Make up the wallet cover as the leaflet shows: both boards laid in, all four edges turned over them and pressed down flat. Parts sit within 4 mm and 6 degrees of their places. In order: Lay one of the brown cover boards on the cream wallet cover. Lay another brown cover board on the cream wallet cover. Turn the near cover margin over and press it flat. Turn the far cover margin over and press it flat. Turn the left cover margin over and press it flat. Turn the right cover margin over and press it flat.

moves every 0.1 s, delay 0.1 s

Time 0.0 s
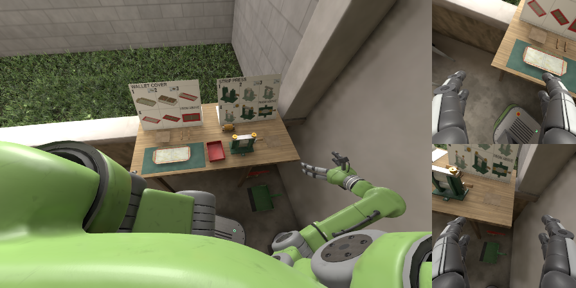C558 R622654322491562578594479528126t518426647i518574647m482574647r482426647e561633239 L400654293479580556588491546126t518574647i518426647m482426647r482574647e485632258

hold
R498499503
R497499510500500501500
R494500520499501502500 L499500499
R491500530499502503500
R488499539499502503500
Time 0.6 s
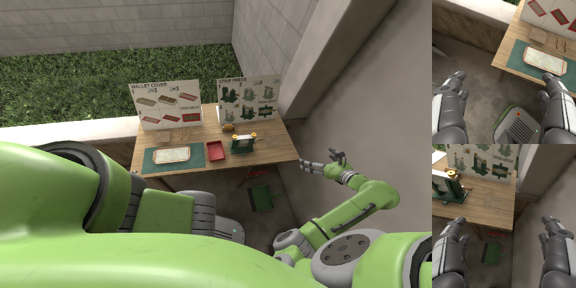C558 R619654330490563577595482527126t518426647i518574647m482574647r482426647e563633241 L400654293479580556588491546126t518574647i518426647m482426647r482574647e485632258

R487499545499502504500
R486499548499502504500
R485499549499503504500
R485499549499503504500
R485499549499503504500
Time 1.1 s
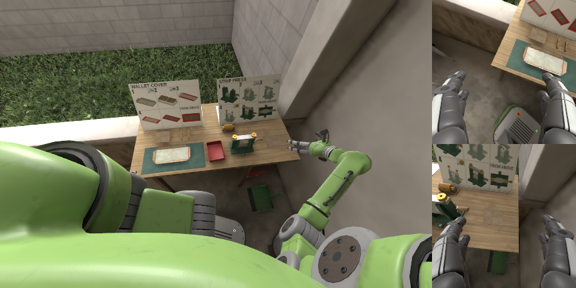C559 R611654357488564576597490524126t518426647i518574647m482574647r482426647e570631252 L400654293479580556588492546126t518574647i518426647m482426647r482574647e485632258

R486499548499503504500
R486503548499502504500
R488514541499502504500
R491530530499502503500
R494540519
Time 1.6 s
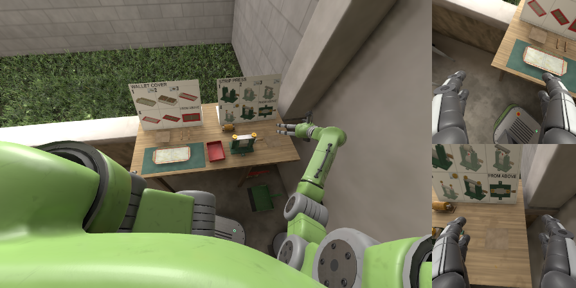C559 R604661380486566574598499520126t518426647i518574647m482574647r482426647e574627267 L400654293479580556588491546126t518574647i518426647m482426647r482574647e485632257

R496543511501501501500
R497541506
R498536504
R498529503500501500500
R499523503
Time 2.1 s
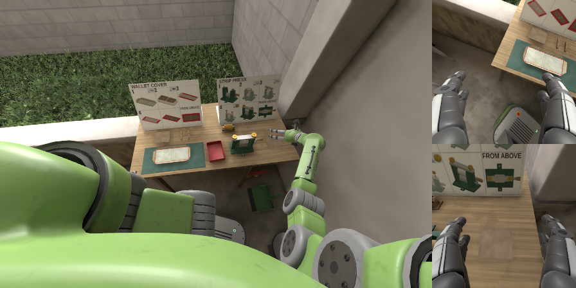C559 R603682385485565575598500519126t518426647i518574647m482574647r482426647e575630271 L400654293479580556588491546126t518574647i518426647m482426647r482574647e485632258

R499517502
R499511501
R499505500
hold
R500500499
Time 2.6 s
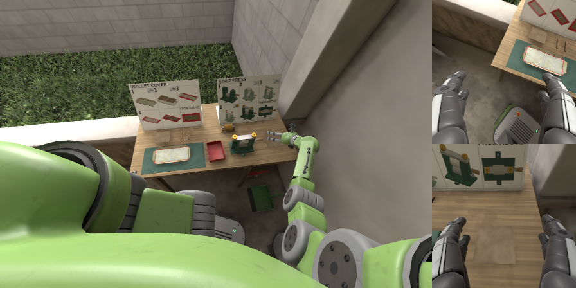C559 R602688386486565575598500519126t518426647i518574647m482574647r482426647e575630273 L400654293479580556588491546126t518574647i518426647m482426647r482574647e485632257

hold
R500499499
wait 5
R499498499
hold
hold
R499500498
R498500498t500506500i500494500m500494500r500506500
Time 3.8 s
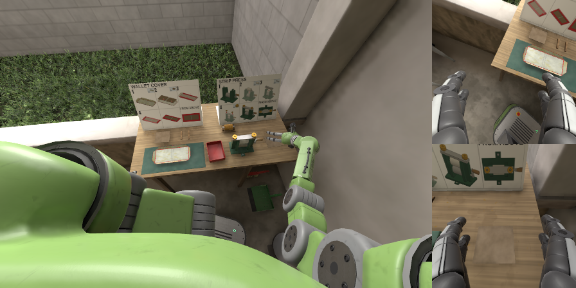C559 R602687386486565575598500519126t518426647i518574647m482574647r482426647e575630273 L400654293479580556588491546126t518574647i518426647m482426647r482574647e485632257

R496501497t500512500i500489500m500489500r500512500
R493502496t500511500i500489500m500489500r500511500
R491503495t500509499i500489499m500489499r500510499
R490504494t500506500i500489500m500489500r500511500
R490505495t500505500i500490500m500490500r500510500
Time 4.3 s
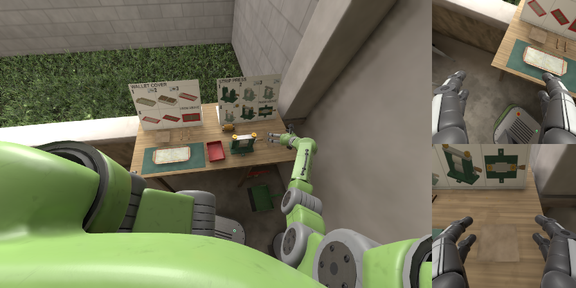C559 R599689384486565575598500519102t518441647i518558647m482558647r482441647e573632270 L400654293479580556588492546126t518574647i518426647m482426647r482574647e485632257

R492507496t500505500i500495500m500495500r500505500
R496507497500501500500t500507500i500497500m500497500r500503500
R498508498t500504501i500488500m500488500r500512500
R499508499t500498500i500499500m500499500r500501500
R500507499t500501500
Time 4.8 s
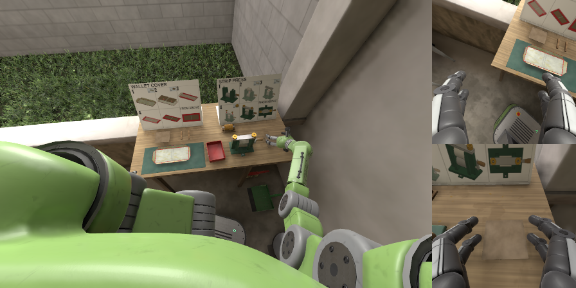C559 R597693383486565575598500518082t518448647i518546647m482546647r482454647e572633269 L400654293479580556588491546126t518574647i518426647m482426647r482574647e485632257

R500506499
R499505499
R499505499
R500504499
R500502499
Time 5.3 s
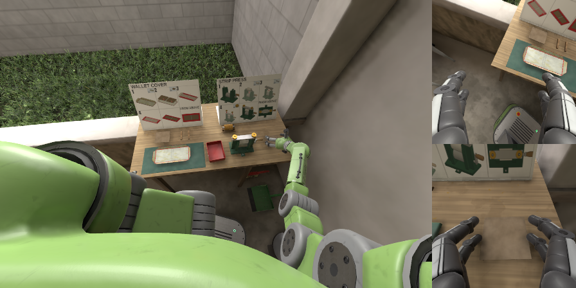C559 R597697383486565575598500518085t518449647i518550647m482550647r482450647e572633270 L400654293479580556588491546126t518574647i518426647m482426647r482574647e485632257

R500501499
R499501499
hold
hold
R500500499
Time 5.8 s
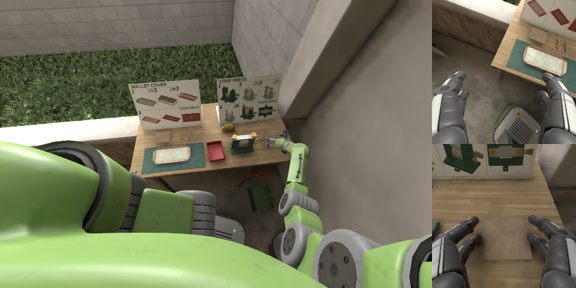C559 R597698383486565575598500518085t518449647i518550647m482550647r482449647e572633270 L400654293479580556588491546126t518574647i518426647m482426647r482574647e485632258

hold
Rm500491500r500509500
Rm500484500r500516500
Rm500486500
Rm499489500r499510500
Rm499489500r498510500
Rm499489500r498510500
Rm499489500r498510500
Rm499489500r498510500
Rm499489500r498510500
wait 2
R499495499
R499487499
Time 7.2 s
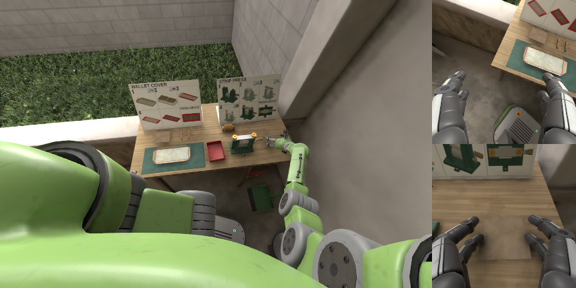C559 R597697382487565574598500518085t518449647i518550647m482546647r482453647e572633270 L400654293479580556588492546126t518574647i518426647m482426647r482574647e485632257

R500475500
R499466500
R495457498
R490451496
R480453493
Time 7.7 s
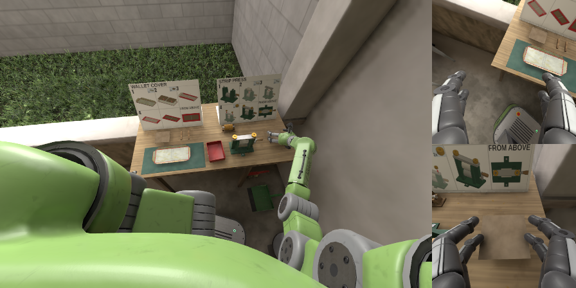C559 R595678382487565575598500518085t518449647i518550647m482546647r482453647e569631265 L400654293479580556588492546126t518574647i518426647m482426647r482574647e485632257

R470458491e486500486
R466461490499501501500e486501486
R468463490
R475472492
R484482495500500500500
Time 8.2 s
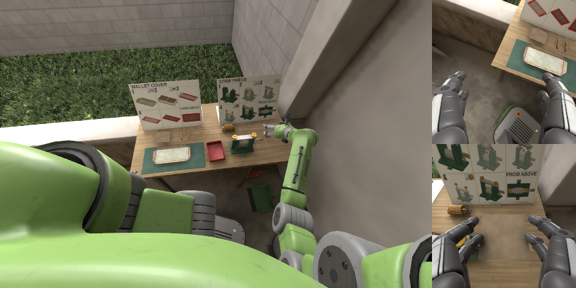C559 R580658377488566574599500516085t518449647i518550647m482546647r482453647e563631258 L400654293479580556588491546126t518574647i518426647m482426647r482574647e485632258

R492491498
hold
R500499499
hold
hold
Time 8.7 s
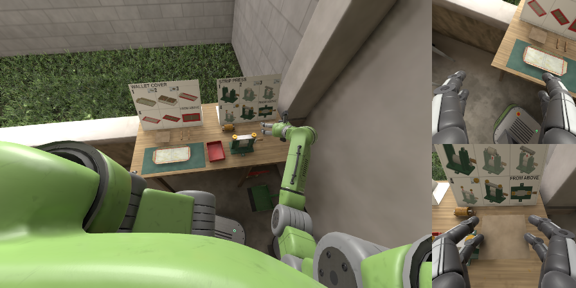C559 R577656376488566574599500516085t518449647i518550647m482546647r482453647e562631258 L400654293479580556588492546126t518574647i518426647m482426647r482574647e485632257

B499504500
B496512500
R498499499 B493521500
B490529500
B488536500
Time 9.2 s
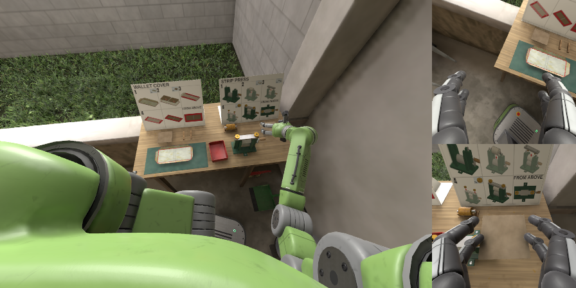C559 R576656376487566574599501516085t518449647i518550647m482546647r482453647e560631257 L399654293478580556588492546126t518574647i518426647m482426647r482574647e482632257

L496501499 B486543500
B484549500
B483554500
B482558500
B481561500
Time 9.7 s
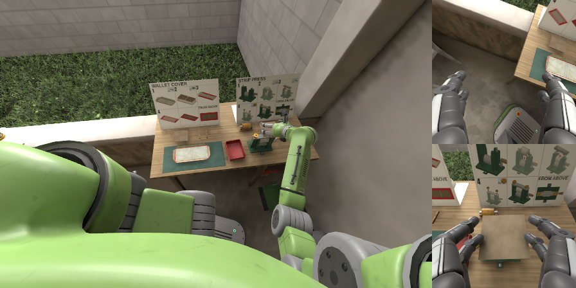C559 R577656376487566574599500516085t518449647i518550647m482546647r482453647e561631258 L400654293478580556588492546126t518574647i518426647m482426647r482574647e484632258

B480562500
B479562500
B480562500
B481560500
B482557500
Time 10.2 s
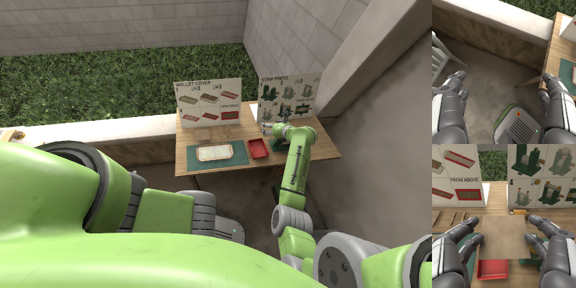C558 R578656376488566574599500516085t518449647i518550647m482546647r482453647e563631258 L401654293479580556588491546126t518574647i518426647m482426647r482574647e485632258

B483552500
B484547500
B486541500
B489535499
B491527500
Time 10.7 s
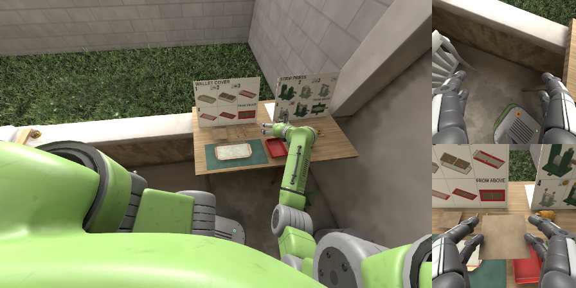C558 R578655376488566574599500516085t518449647i518550647m482546647r482453647e563631258 L401654293479580556588491546126t518574647i518426647m482426647r482574647e486632258

B494519500
B497510500
hold
hold
hold
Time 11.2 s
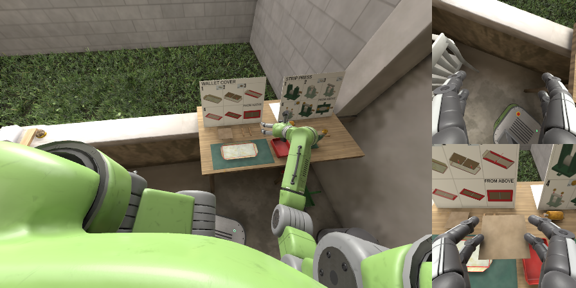C559 R578656376488566574599500516085t518449647i518550647m482546647r482453647e563631258 L401654293479580556588491546126t518574647i518426647m482426647r482574647e486632257

hold
hold
hold
hold
hold
